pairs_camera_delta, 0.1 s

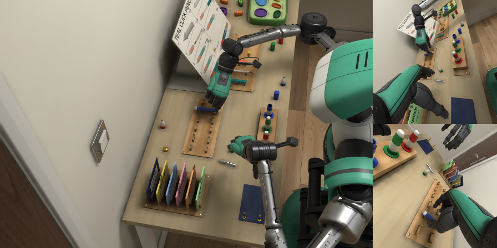R 115 -73 1626, -19 56 80, -21 77 -60, 19, tips 15 23 125, 15 71 126, 7 43 74, -10 40 66, -21 39 59. L 195 114 1377, 7 62 78, 30 74 -61, 96, tips 15 12 123, 21 -106 124, 4 -106 125, -13 -107 122, -28 -104 102. Base. Camera 1298, -6 -62 -78

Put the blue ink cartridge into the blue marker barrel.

R: position x=+2 y=+9 z=+11 rotation rx=+0.0 ry=+0.3 rz=+0.4 grip=-6 thumb thumb_x=+0 thumb_y=+6 thumb_z=+0 index index_x=+0 index_y=-6 index_z=+0 middle middle_x=+0 middle_y=+0 middle_z=+0 ring ring_x=+0 ring_y=+0 ring_z=+0 little little_x=+0 little_y=+0 little_z=+0 | base forward=+0 left=+0 turn_left=+0.0
